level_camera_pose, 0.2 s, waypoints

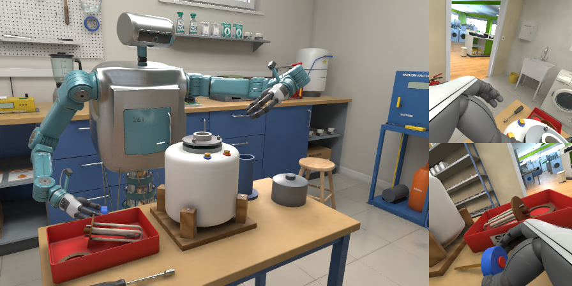R -373 511 944, 84 43 32, 35 0 -94, 48, tips 15 14 124, 21 77 126, 4 77 125. L 117 142 946, -82 58 -2, -2 0 100, 74, tips 15 -2 125, 22 -91 125, 4 -92 126. Base. Camera 1243, 1 26 97, 100 -3 0
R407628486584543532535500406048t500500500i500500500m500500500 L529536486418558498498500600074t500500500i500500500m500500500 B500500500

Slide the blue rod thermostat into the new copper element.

R407623486585543531535500406031t501522496i500486498m500492498 L529536486419558498498501600075
